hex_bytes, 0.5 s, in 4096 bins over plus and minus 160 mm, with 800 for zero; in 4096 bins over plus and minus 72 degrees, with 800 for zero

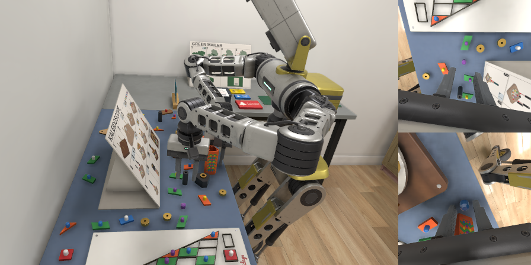R 122 656 932, -3 97 -24, 99 0 -14, 32. L 8 524 665, 0 100 -1, -99 0 10, 35. Base. Camera 675, 4 49 87, 100 -9 0

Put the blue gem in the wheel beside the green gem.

7F17FE7C5803800809E3A800800800800800800ADB800800800
